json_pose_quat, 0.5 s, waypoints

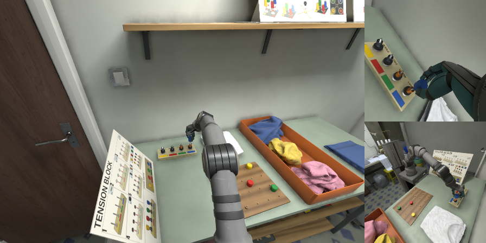R 665 -93 914, 0 0 -100, 99 17 0, 21, tips 13 23 104, 20 57 105, 5 57 105. Base. Camera 26 135 1482, 80 -22 -56, -27 -96 0
{"arm": {"position": [0.665, -0.093, 0.914], "rotation": [0.002, 0.644, 0.765, 0.000], "gripper": 0.021, "thumb": [0.013, 0.023, 0.104], "index": [0.020, 0.057, 0.105], "middle": [0.005, 0.057, 0.105]}, "base": [0.000, 0.000, 0.000]}

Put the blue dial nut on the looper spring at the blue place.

{"arm": {"position": [0.664, -0.092, 0.892], "rotation": [0.002, 0.650, 0.760, 0.000], "gripper": 0.007, "thumb": [0.014, 0.035, 0.101], "index": [0.019, 0.052, 0.104], "middle": [0.005, 0.050, 0.102]}}
